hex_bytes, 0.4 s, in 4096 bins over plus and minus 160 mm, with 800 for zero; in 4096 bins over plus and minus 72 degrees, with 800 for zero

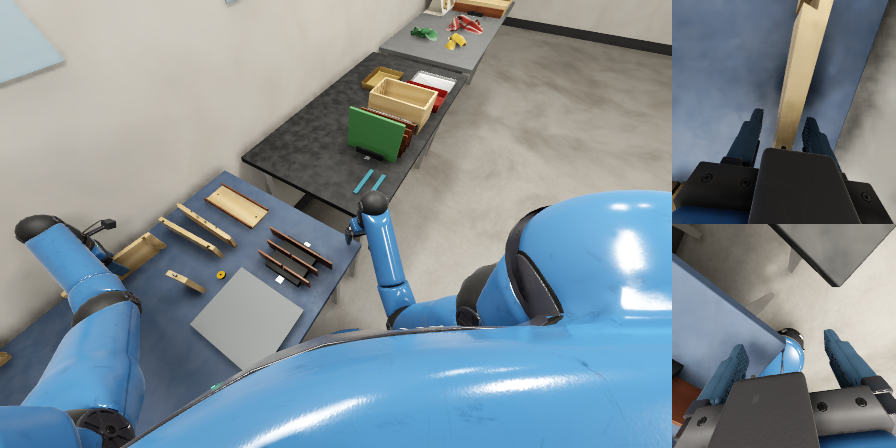R 92 699 393, -3 99 11, 95 0 30, 94. L -704 684 275, 0 100 0, -79 0 61, 50. Base. Camera 737, 0 84 54, 100 0 0

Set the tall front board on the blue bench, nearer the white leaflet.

8008008008008008000007FF804872800800800E4B800800800
